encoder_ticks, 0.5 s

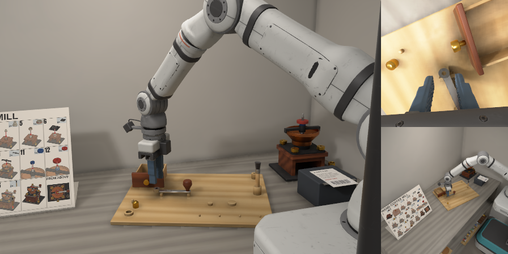R joints -29 55 80 0 45 -24, 621 309 69, 1 0 -100, 80 -59 1, 31. Torso joints 512. Base. Camera -391 449 488, 94 -23 -26, -25 -97 -3
1720,2669,2954,2045,2564,1770,31,512,0,0,2048

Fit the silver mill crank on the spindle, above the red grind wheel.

1719,2702,2949,2045,2537,1770,31,512,0,0,2048
